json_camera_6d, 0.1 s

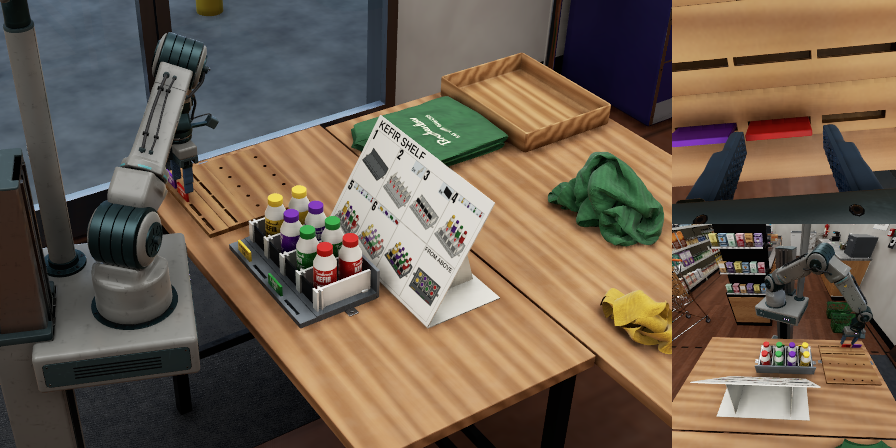R -373 -104 2568, 0 82 57, 52 49 -70, 60. Base. Camera 1438, 0 -82 -58
{"arm": {"position": [-0.373, -0.104, 2.568], "rotation": [0.855, -0.297, 0.425, 0.519, 0.487, -0.703], "gripper": 0.060}, "base": [0.000, 0.000, 0.000]}

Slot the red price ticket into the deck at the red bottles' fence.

{"arm": {"position": [-0.374, -0.103, 2.574], "rotation": [0.855, -0.299, 0.424, 0.519, 0.492, -0.699], "gripper": 0.060}, "base": [0.000, 0.000, 0.000]}
